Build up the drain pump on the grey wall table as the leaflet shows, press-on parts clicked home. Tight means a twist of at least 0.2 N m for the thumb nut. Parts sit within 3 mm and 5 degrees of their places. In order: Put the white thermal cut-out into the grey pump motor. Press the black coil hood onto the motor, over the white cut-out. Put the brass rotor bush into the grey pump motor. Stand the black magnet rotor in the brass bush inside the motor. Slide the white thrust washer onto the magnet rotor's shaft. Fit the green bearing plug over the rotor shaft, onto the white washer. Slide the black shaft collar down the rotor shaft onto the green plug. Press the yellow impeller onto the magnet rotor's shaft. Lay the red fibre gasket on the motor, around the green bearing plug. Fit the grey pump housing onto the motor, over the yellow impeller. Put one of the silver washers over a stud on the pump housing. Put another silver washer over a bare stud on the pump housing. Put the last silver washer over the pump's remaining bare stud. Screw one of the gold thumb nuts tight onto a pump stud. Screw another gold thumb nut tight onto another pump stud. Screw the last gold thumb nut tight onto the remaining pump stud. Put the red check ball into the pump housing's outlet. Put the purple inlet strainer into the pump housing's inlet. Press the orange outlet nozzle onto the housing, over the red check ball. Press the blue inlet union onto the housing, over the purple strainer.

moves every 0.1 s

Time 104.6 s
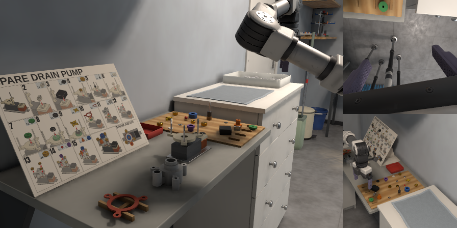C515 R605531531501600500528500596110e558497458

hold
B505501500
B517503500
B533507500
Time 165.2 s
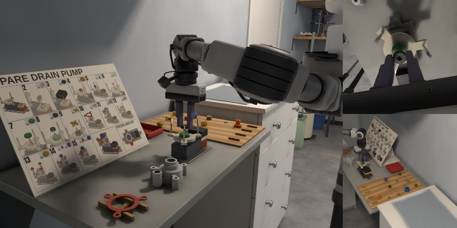C515 R511567466500600500417501556023e541516381

R500506500
R500508500
R500509500
R500508500
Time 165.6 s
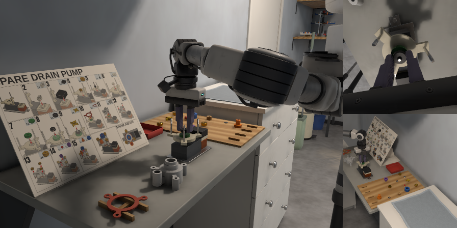C515 R511570466501600500417501556023e541517381

R500506500
R500504500
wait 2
R500501500500500500510
R500501500500500500509
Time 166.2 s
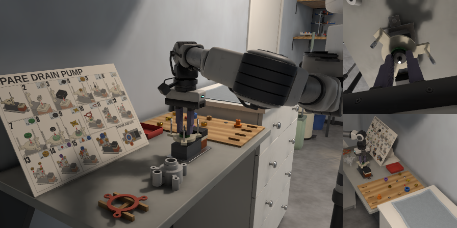C515 R511571466500600500417500556023e541518381

hold
hold
hold
hold
R501496500
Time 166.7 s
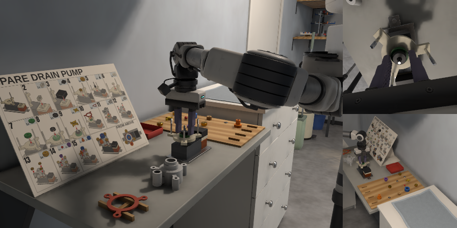C515 R511571466500600500417501556032e541518381

R500489500
R500477500500500500520
R500465501
R499462510
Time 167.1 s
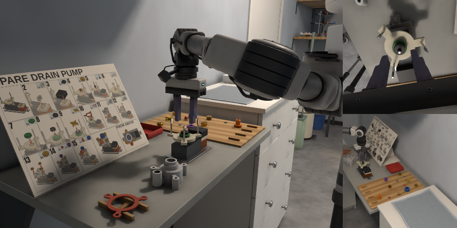C515 R511563466500600500417500556039e542514382

R496467528
R494480543500501500500
R494495551500502500500
R494505554500503500500
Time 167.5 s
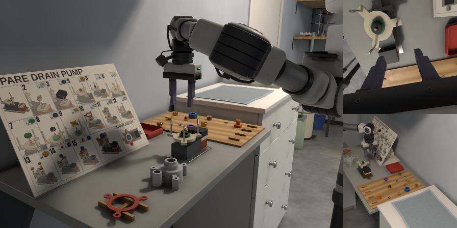C515 R509553482501600500418501557052e533507395

R493509555500503500500
R493511554500503500500
R494511554501503501500
R494511554501503501500
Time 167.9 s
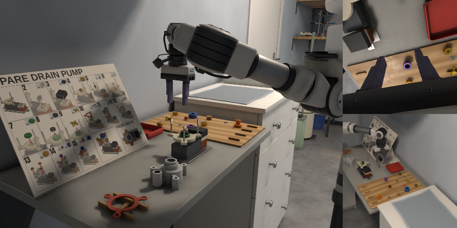C515 R506558507500600500421501561052e522507416

R493511554
R493511554501503500500
R493511554501503500500
R493511554501503501500
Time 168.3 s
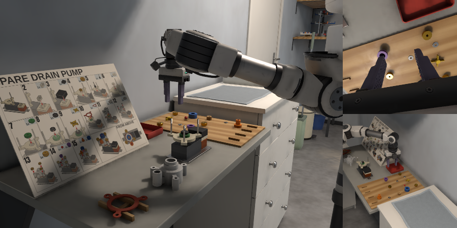C515 R503563530501600500423501564052e517510438

R493511555500503501500
R493513554
R493516553501502500500
R493522547501503501500
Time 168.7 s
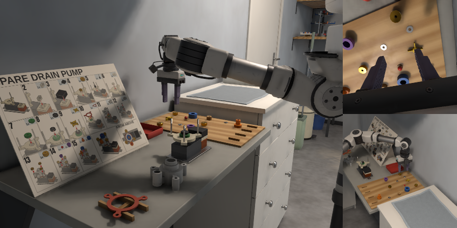C515 R501568552501600499425501566052e517514461

R495528538
R496530526
R497526512
R498517503
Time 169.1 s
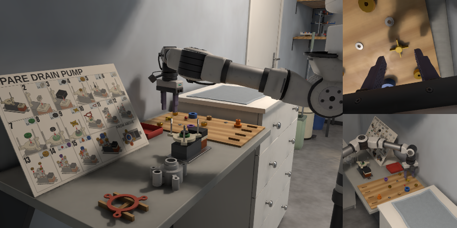C515 R499579562500600499426500567052e519521473

hold
hold
R500500500
hold
R500503500
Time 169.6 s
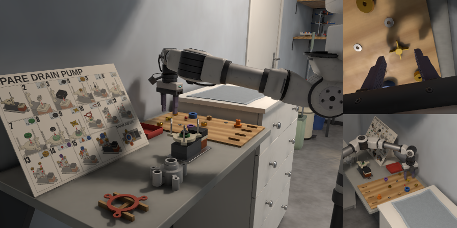C515 R500580561500600500426500567052e518522473

R499507499500501500500
R499511498
R499514498500501500500
R500514499
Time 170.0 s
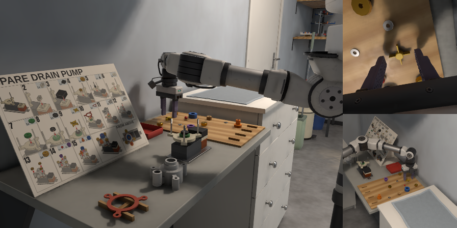C515 R499585561500600500427500568052e518524472

R501512500
R501508500
R500503500
hold
R500500500500500500478
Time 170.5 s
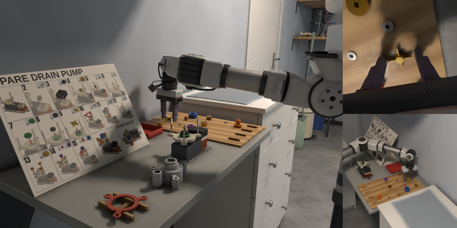C515 R499588561500600500427500568052e517525472

R500500500
hold
hold
hold
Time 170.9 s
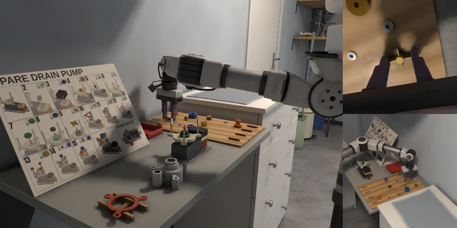C515 R499588561500600500427500568039e517525472

hold
R500499500
R500492499
R500483497
R501472489
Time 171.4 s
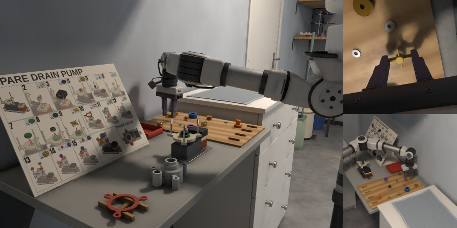C515 R499583560500600500427500568039e517523472

R503466478500499500500
R504466465500498500500
R506472454500497499500
R506478448499497499500
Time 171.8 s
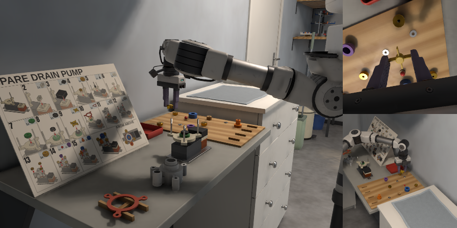C515 R501570544499600500425499566039e516515458

R507483445499497499500
R507487444
R507488444500497499500
R507489444500497499500
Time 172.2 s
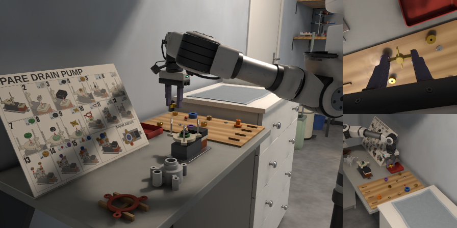C515 R504564521500600501422499563039e517510434

R507489444499497500500
R506489444499497500500
R506488444499497499500
R507489444500497499500
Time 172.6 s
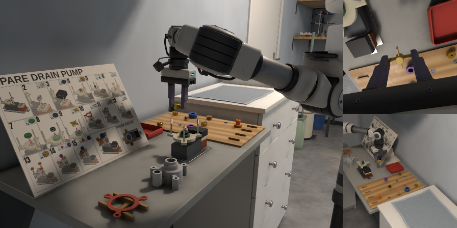C515 R507559498500600500420500560039e523508412

R507489444500497499500
R507491444499497499500
R506494445499497499500
R506505450
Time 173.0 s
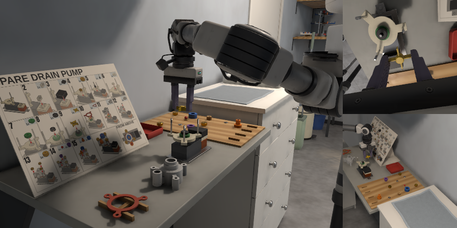C515 R510556475500600500417500557039e535508392

R505515458500499500500
R503520475
R501519490
R500512499
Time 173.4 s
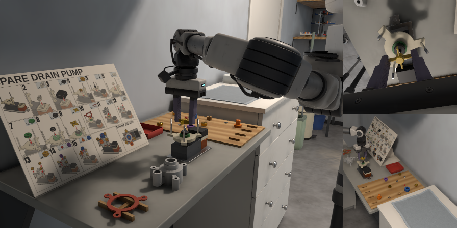C515 R511564466500600500417500556039e542513381

hold
R500500500
hold
hold
R500502500
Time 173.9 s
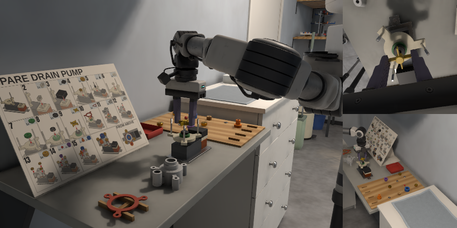C515 R511564466500600500417500556039e542514381

R501505499
R501506499
R500505500
R499504500
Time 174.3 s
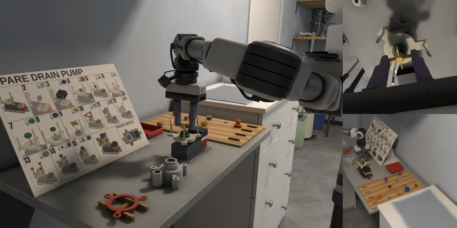C515 R511566466500600500417500556039e542515381

R500504500
R500505500
R500506500
R500505500
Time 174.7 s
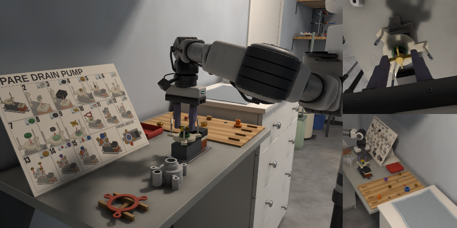C515 R511568466500600500417500556039e542516381

R500504500
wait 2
R500505500
R500506500
R500507500
R500509500
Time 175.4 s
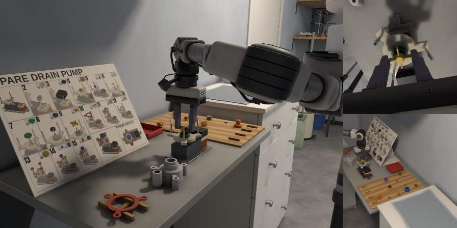C515 R511568466499600500417499556039e542516381

hold
R499509499
hold
hold
R500506500
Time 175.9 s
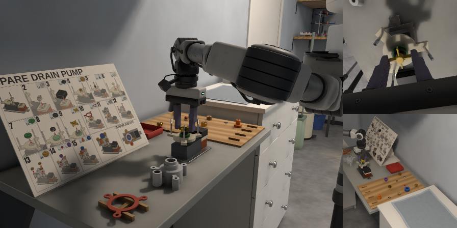C515 R511569466500600500417500556039e542516381

R500503500
hold
hold
R500502500500500500510
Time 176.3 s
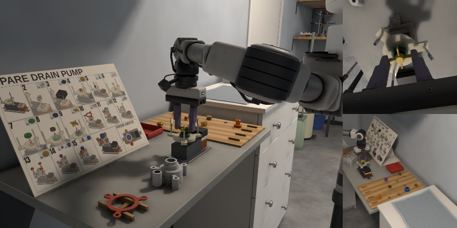C515 R511569466500600500417500556039e542516381

R500502500500500499509
hold
hold
hold
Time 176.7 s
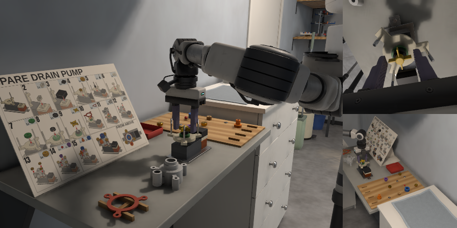C515 R511569466501600500417501556048e542516381

hold
R500499500
R500493500
R499485499500499500532
R499473498
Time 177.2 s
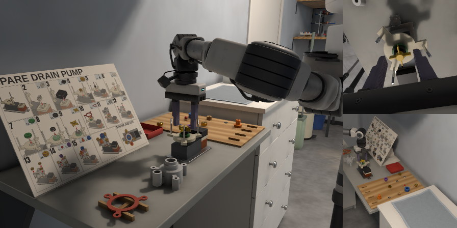C515 R511565466501600500417500556049e542515381

R497464494500497501500
R490468480499490501500
R483478465500483500500
R479492457500476499500
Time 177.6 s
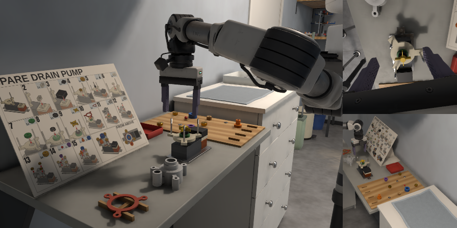C515 R506553456500600500409500540080e548509378

R478501455500472500500
R477507455500471500500
R478509454500471500500
R478509454499471500500
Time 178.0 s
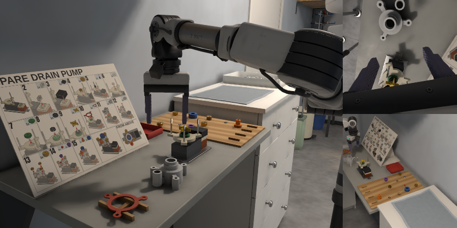C515 R497556436501600500400501499080e557510371

R478509455499471500500
R478509456500471501500
R478509455500471501500
R478511455500471500500
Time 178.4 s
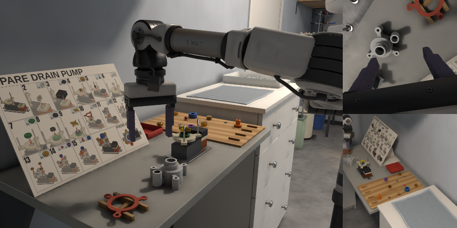C515 R488560417501600500409501458080e562511368

R478513456499471500500
R479518458499471501500
R481523461500472501500
R484529468500477501500
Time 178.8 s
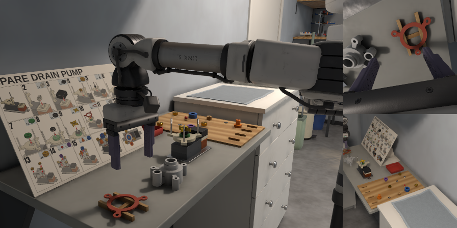C515 R480568400501600500434501425080e563514366

R488533477500484500500
R494529488499492500500
R498521495
R500510499500499501500
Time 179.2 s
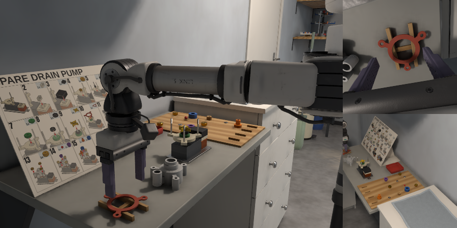C515 R477579395501600500443500418080e562519365

R500503500
R500500501500500500500
hold
R500501500
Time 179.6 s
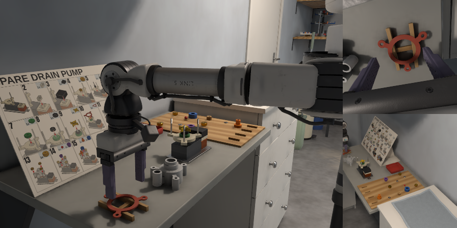C515 R477579396500600500443500418080e562520365

R498505499
R497510498500501501500
R496515498500502501500
R497517498500502500500
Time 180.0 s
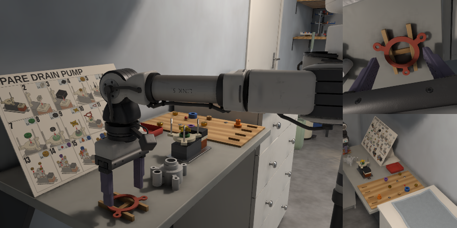C515 R476583395500600500442500419080e562521365

R497515499
R498511499
hold
hold
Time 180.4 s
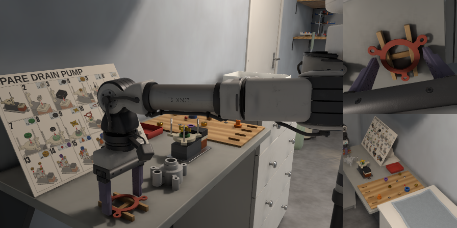C515 R475588394500600500441500419080e561524365

hold
R500500500500500501478
hold
hold
hold
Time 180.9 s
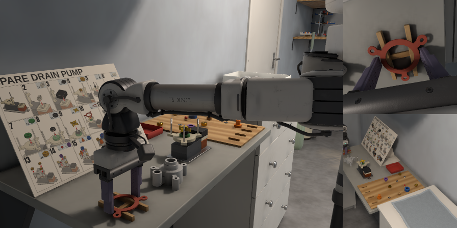C515 R475588394499600500441499419070e561524365

hold
hold
R501496501
R501489501
R502478505
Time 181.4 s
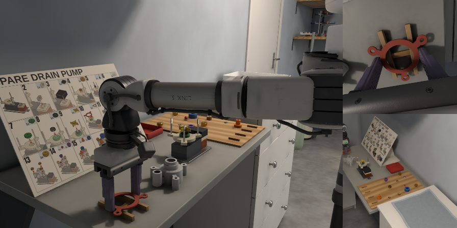C515 R476586395499600500441499419067e562523365

R506468512
R512463522
R517465533
R520471541500499499500
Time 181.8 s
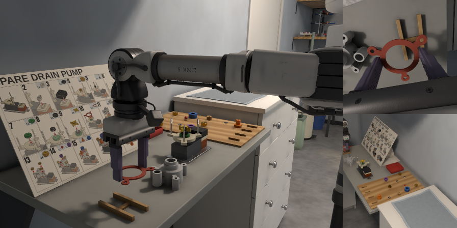C515 R480572403499600500441499419067e563515366

R522476545
R524480546
R524483547
R524484548501499500500
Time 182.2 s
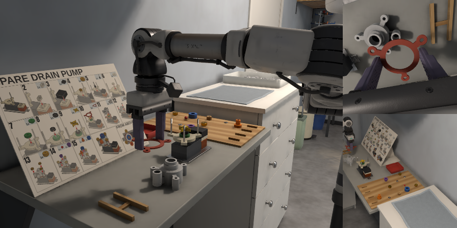C515 R489562423499600499442499419067e562508369

R524485549e490489510
R524484549500499499500e483499510
R524484548500499499500e480501512
R524486548
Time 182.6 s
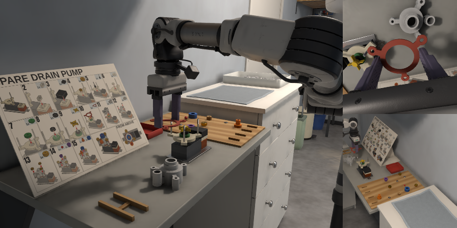C515 R498557441499600499443499418067e556505373

R524487548500499500500
R523495546e476501517
R520507540e474512514
R514516529
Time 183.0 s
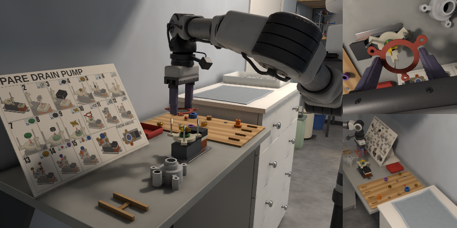C515 R509554462499600499444499417067e547504381

R508519514
R503514504501500500500
R500507500
hold
